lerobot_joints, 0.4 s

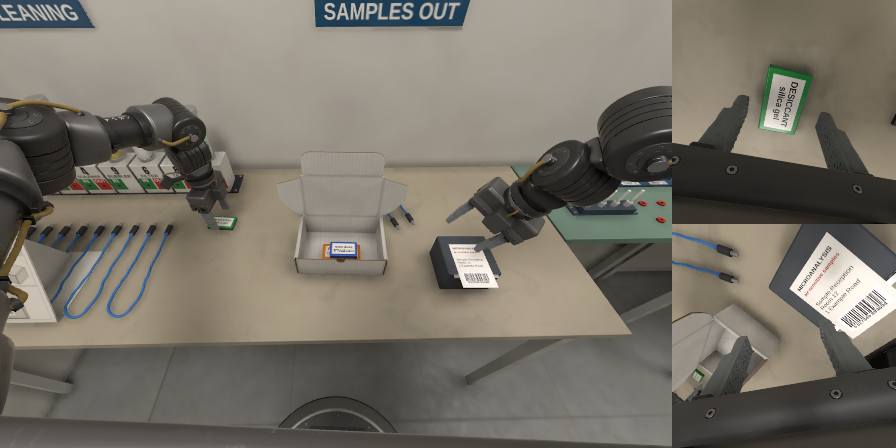R joints 114 53 -114 127 -57 0 25, 481 -257 167, 24 30 -92, -62 -69 -38, 70. L joints 94 31 -117 65 -69 14 33, 624 355 37, 0 0 -100, 100 -6 0, 70. Torso joints 700. Base. Head 2 49. Camera 128 3 592, 65 2 -76, 4 -100 0
{"right_j1.pos": 114.0, "right_j2.pos": 53.0, "right_j3.pos": -114.3, "right_j4.pos": 126.6, "right_j5.pos": -56.8, "right_j6.pos": 0.5, "right_j7.pos": 24.9, "right_grip.pos": 64, "left_j1.pos": 94.4, "left_j2.pos": 30.5, "left_j3.pos": -117.2, "left_j4.pos": 65.4, "left_j5.pos": -68.6, "left_j6.pos": 13.8, "left_j7.pos": 33.3, "left_grip.pos": 64, "t1.pos": 700.0, "forward.pos": 0.0, "left.pos": 0.0, "turn_left.pos": 0.0, "pan.pos": 2.0, "tilt.pos": 49.4}

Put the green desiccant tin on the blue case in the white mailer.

{"right_j1.pos": 114.0, "right_j2.pos": 53.0, "right_j3.pos": -114.3, "right_j4.pos": 126.6, "right_j5.pos": -56.8, "right_j6.pos": 0.5, "right_j7.pos": 24.9, "right_grip.pos": 64, "left_j1.pos": 91.9, "left_j2.pos": 30.1, "left_j3.pos": -117.2, "left_j4.pos": 64.0, "left_j5.pos": -66.9, "left_j6.pos": 12.9, "left_j7.pos": 33.3, "left_grip.pos": 64, "t1.pos": 700.1, "forward.pos": 0.1, "left.pos": 0.0, "turn_left.pos": 0.0, "pan.pos": 2.1, "tilt.pos": 49.4}
